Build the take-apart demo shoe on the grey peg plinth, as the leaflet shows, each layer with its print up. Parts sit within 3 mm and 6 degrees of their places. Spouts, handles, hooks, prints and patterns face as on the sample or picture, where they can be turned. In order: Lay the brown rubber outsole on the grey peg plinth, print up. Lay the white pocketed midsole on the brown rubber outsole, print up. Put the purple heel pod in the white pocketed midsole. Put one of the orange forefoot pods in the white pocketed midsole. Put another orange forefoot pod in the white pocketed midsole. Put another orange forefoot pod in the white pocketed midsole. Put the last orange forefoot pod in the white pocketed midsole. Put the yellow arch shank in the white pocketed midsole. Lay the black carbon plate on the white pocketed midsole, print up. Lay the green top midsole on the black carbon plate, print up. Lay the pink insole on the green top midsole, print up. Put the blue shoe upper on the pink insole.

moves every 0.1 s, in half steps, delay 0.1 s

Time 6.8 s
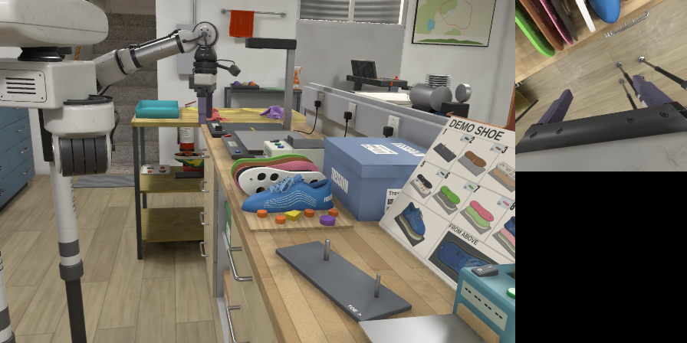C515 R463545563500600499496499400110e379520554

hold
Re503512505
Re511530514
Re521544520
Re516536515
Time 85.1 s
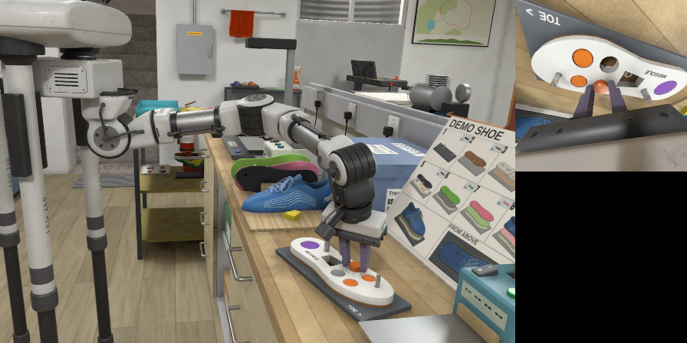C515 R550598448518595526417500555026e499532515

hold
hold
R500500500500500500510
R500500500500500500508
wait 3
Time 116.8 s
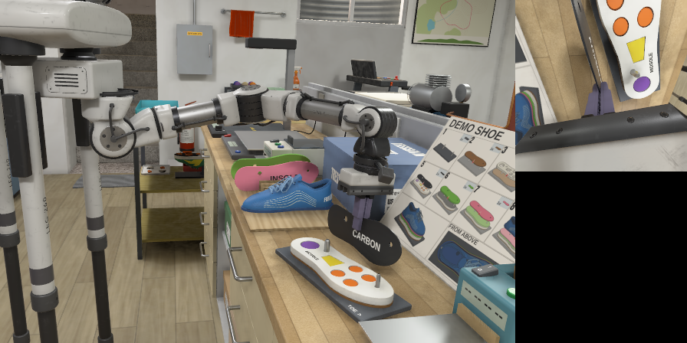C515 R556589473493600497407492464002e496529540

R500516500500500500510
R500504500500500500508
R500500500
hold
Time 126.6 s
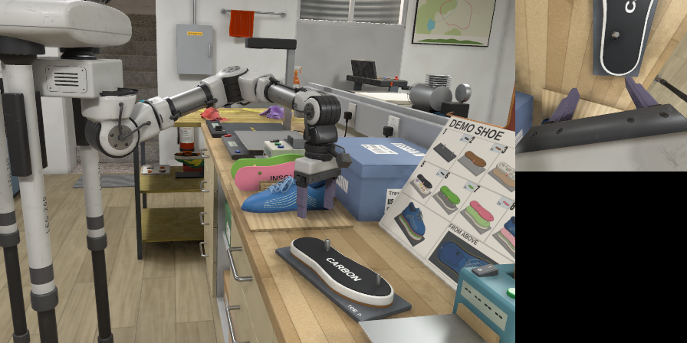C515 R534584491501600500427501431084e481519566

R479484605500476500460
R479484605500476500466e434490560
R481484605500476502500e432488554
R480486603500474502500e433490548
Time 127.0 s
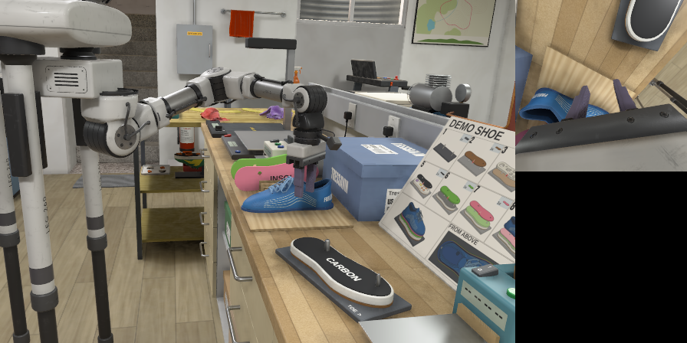C515 R530581514501600500442500419044e468520581

R479488605500474500500e429494547
R479488607502474500500e428494543
R479490607502476502500e432496536
R479494607500474502500e433498532
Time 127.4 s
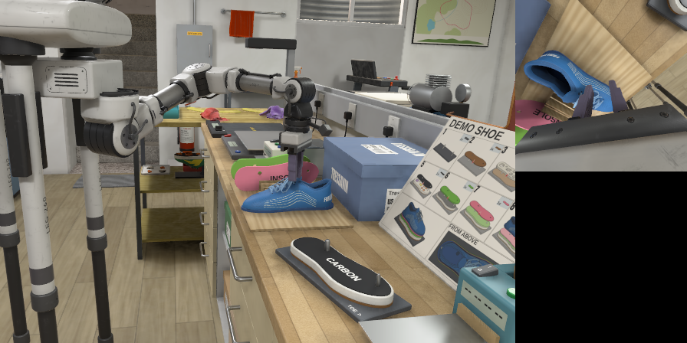C515 R525578537501600500458500409029e452518592

R480496609500474500500e433502530
R480494609500474500500e440500524
R479494607500474500500e443502521
R479494607500474500500e446502516
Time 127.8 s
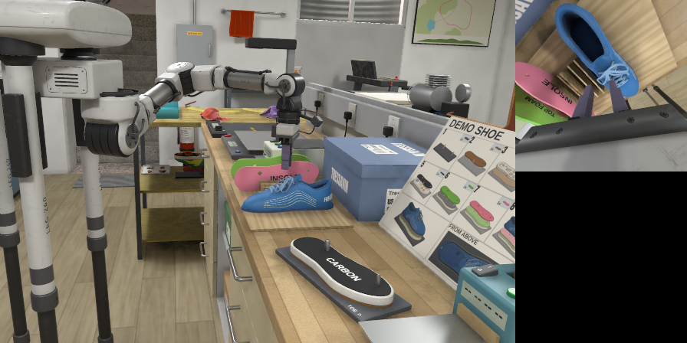C515 R521577560500600500476500403029e438518598

R480496609500474500500e450504514
R480494609500474500500e458504512
R479494607500474500500e463502508
R481496605500476500500e469504507
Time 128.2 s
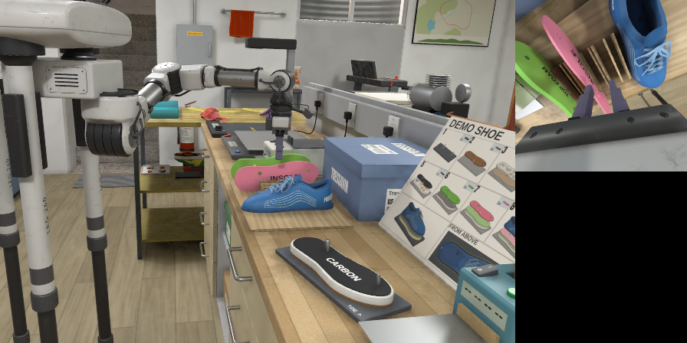C515 R517575583500600500495500400029e427519601

R482498601502476500500e475506506
R483502588502480500500e481504504
R487506567500484500500
R493508541500490500500
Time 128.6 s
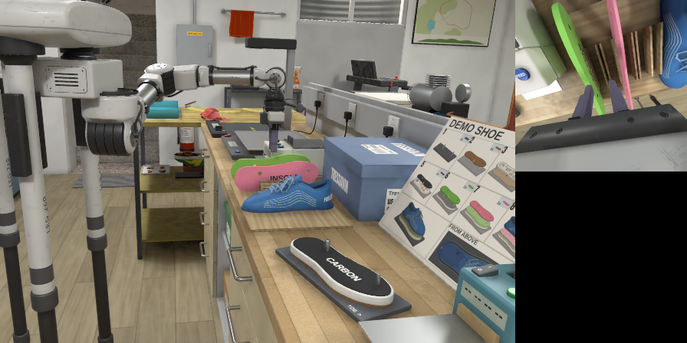C515 R513575604500600500512500401029e422520603

R496510519
R499508506
R500506502
hold
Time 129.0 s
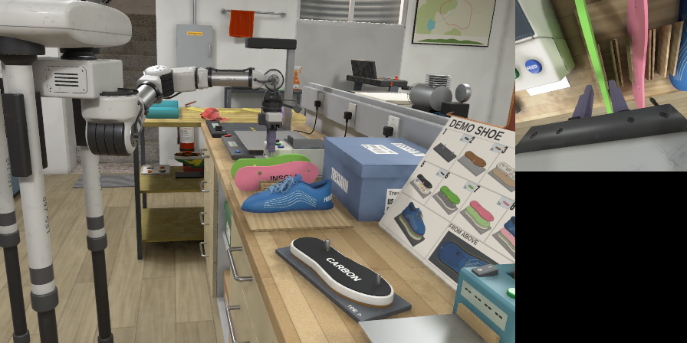C515 R512577610500600500517500401029e421522603

hold
R500500498500498500500
hold
hold
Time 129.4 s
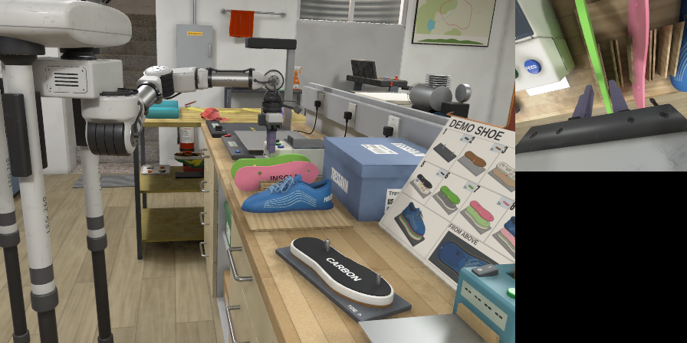C515 R512577610500600500518500402029e421522603

hold
R500506500
R502516500
R502534500
R502548500
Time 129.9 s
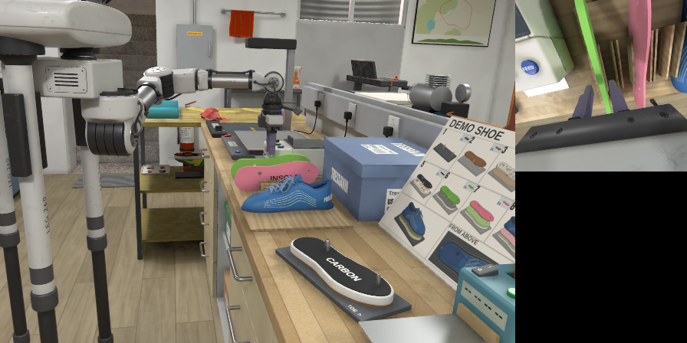C515 R512579610500600500518500402029e421523604

R500558500e501522506
R500558500e501518504
R500542500e501516504
R500522500
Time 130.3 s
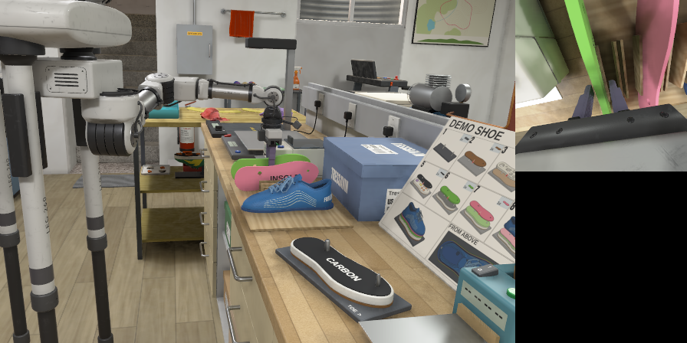C515 R512591610500600500518500402029e421527605

R500508500
hold
hold
R500500500502500502471
hold
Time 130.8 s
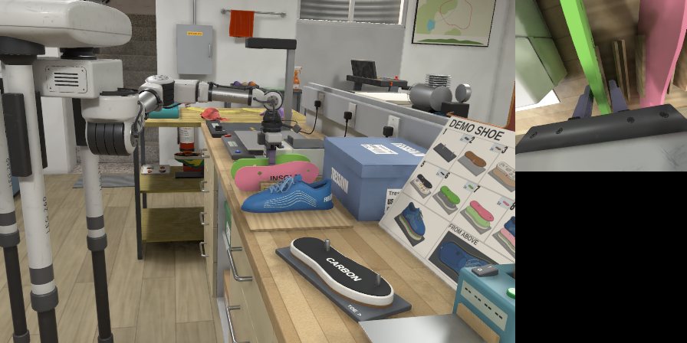C515 R512593610500600500518500402029e421529605

R500500500500500500500
hold
hold
hold
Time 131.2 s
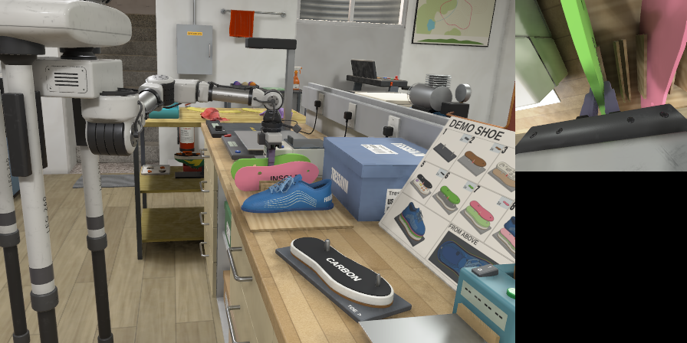C515 R512593610500600501518501402012e421529605

hold
hold
R500494500
R500484498
